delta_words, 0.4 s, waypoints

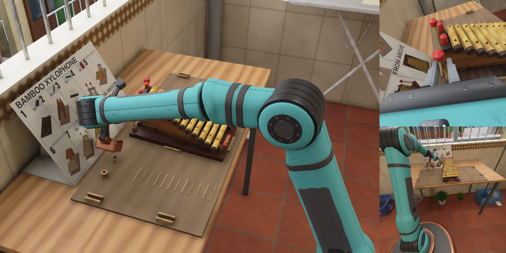R -189 733 1079, 33 48 81, 92 0 -38, 20. Camera 1646, 0 60 80, 100 0 0

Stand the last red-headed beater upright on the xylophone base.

R left 11 up 38 near 49 tipnear 7 tipleft 3
